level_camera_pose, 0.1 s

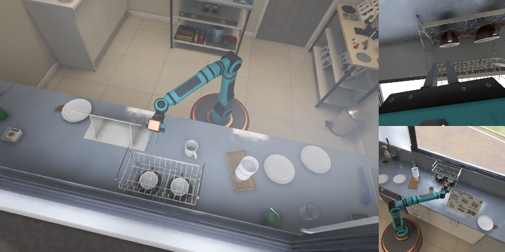R -148 1147 567, -21 36 -91, 98 8 -19, 20. Base. Camera 1329, 5 86 51, 100 -6 0
R463787392479536409598508481020 B500500500

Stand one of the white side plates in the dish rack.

R458774408476537410597516480020
